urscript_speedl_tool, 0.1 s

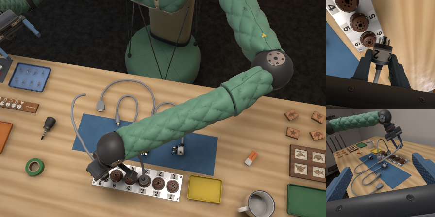R -462 780 546, 73 7 -68, -68 0 -74, 110. L -203 938 163, -33 94 -13, -66 -32 -68, 30. Camera 1863, 0 93 38, 100 0 0

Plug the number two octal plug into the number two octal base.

speedl(in_tool([-0.001, 0.001, 0.007, 0.00, 0.00, 0.00]), a=5) # right
rq_move(0) # right
speedl(in_tool([0.155, 0.037, -0.032, -0.15, -0.43, -0.58]), a=5) # left
rq_move(255) # left
